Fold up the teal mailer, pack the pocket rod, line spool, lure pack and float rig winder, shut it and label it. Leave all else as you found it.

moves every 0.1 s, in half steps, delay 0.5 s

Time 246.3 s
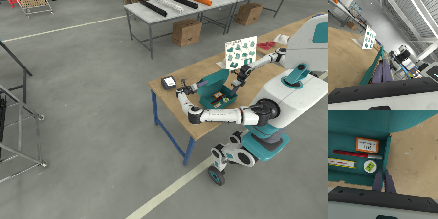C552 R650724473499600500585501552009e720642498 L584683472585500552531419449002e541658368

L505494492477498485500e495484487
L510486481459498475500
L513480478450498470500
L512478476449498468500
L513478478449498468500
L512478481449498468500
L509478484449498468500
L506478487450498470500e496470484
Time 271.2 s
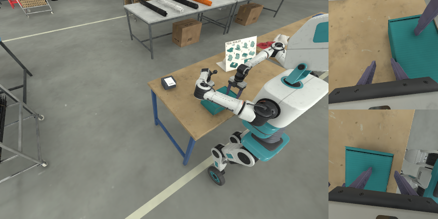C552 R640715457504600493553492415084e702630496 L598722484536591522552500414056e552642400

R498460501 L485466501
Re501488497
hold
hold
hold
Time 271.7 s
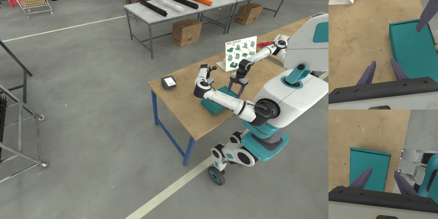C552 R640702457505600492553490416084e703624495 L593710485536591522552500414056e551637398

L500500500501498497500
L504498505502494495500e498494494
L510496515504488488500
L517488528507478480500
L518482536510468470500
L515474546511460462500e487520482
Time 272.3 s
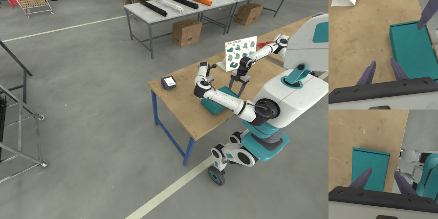C552 R640701457506599491553490416084e703623495 L593708485536591522552500414056e551637398

L508466555513452455500e485518478
L494456562514444448500e482522470
L475448565514436441500e481534462
R500498500 L449442564512430436500e482536458
L424440559513428433500e484532457
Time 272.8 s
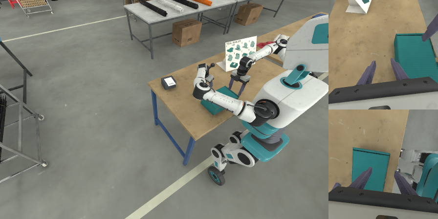C552 R640701457506599492553490416084e703623495 L597705492547581536568493427056e549640395

L398448547513426431500e485534454
L373454533512426429500e486526456
L356464516511426432500e488526456
L345480496510428436500e490526457
L345486479514430439500
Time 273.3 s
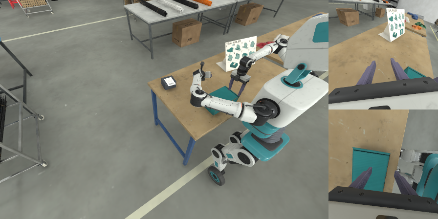C552 R640701457506599491553490416084e703622495 L589692509549547574585456472056e544648385

L348504465512436446500
L366510456512444453500e496518467
L385514451511450462500
L408514454508458471500
L429514460507468478500
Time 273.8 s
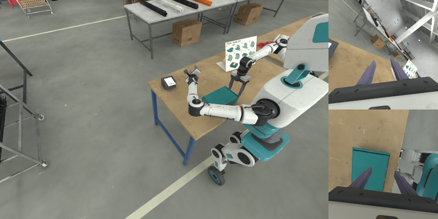C552 R640701457506599491553490416084e703623495 L552682513506518598544411513056e541654373

L456510474505480485500
L478506487502490493500
L494502496
hold
hold
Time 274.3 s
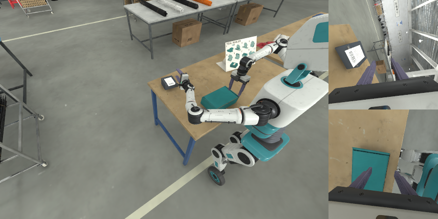C552 R640701457506599491553490416084e703623495 L520685501466513593500401514056e540658365

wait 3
L502498499
hold
L500500500
hold
hold
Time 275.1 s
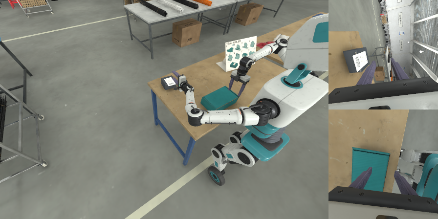C552 R640701457506599491553490416084e703623495 L515686498460514591494401513056e540658364

R537502525500500504500 L500500500500500500468
R575504546501500508500
R591504553499500509500
R589502554501500508500
R587504555501500508500e631520479
R587504555501500508500e626520465
R587504555500500506500e616522456
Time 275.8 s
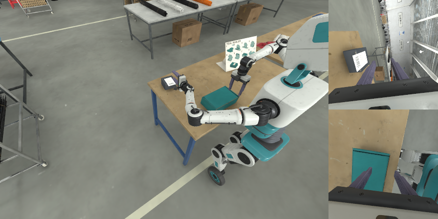C552 R646701461503600492553491416084e715624496 L515686498460514591494401513056e540658364

R586504553500498506500
R586504553500498506500
R582504548500500506500
R550502530
R517500511
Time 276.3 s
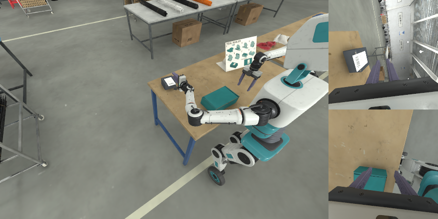C552 R670702476494599492553497416084e752630489 L516686498460514591495401513024e540658364

hold
R498500501502500499500
hold
hold
L501536497e503512503
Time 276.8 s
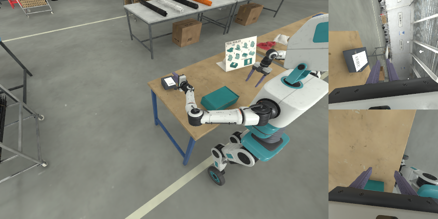C552 R689703487488599492554500416084e770637477 L516686498460514591495401513024e540658364

L504572492e510536503
L505586490
L502584489
L503582490
L500578496
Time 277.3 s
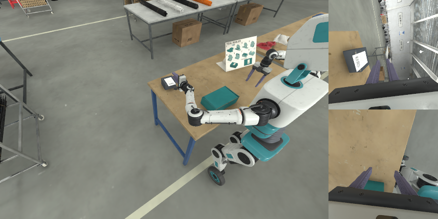C552 R689703487488599493554500416084e770637477 L515686498460514591495401512024e541659365

L494560513
L485540529
L482524539e518514547
L484514538
L490504525
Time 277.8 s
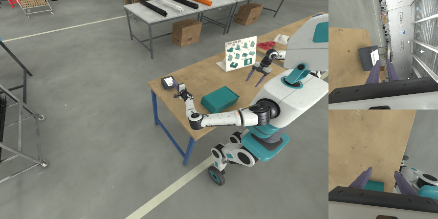C552 R689703487488599493554500416084e770637477 L516710496460514591495401513024e546673365

hold
hold
hold
hold
L500500500500500500476
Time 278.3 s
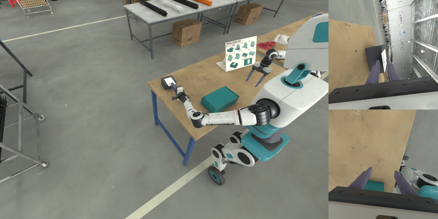C552 R689703487488599493554500416084e770637477 L513718504460514591495401513024e550678375

hold
hold
hold
hold
hold
L500508496
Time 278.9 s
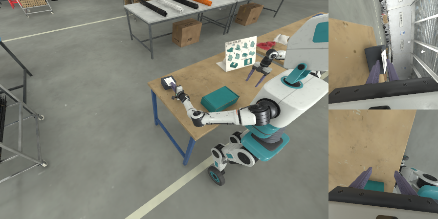C552 R689703487488599493554500416084e770637477 L513718504460514591495401513020e550678375

L504506488
L506500483
L511494477
L510484470
L508472476
